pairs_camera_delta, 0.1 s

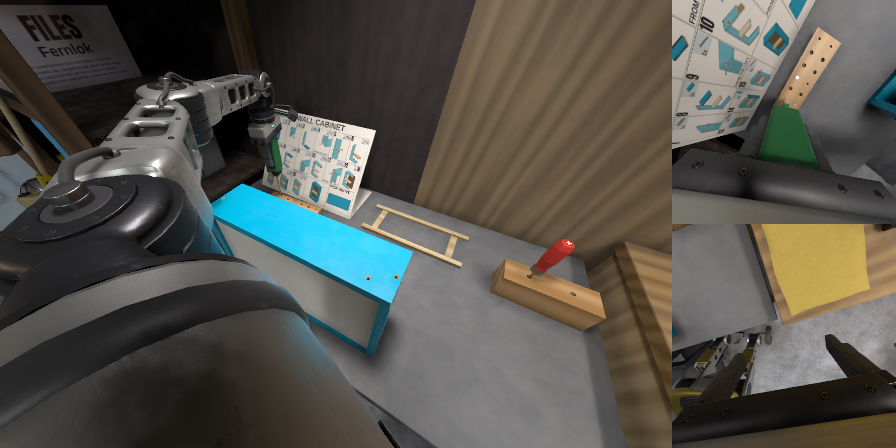R 456 237 50, 1 72 69, 82 39 -42, 110. L -202 -211 719, 1 69 72, -23 71 -67, 42. Base. Head 50 44. Camera 543, 0 -72 -70

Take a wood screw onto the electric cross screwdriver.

R: position x=+0 y=+0 z=+0 | L: position x=+1 y=-1 z=-1 rotation rx=+0.1 ry=+0.0 rz=+0.0 grip=-10 | base forward=+0 left=+0 turn_left=+0.0
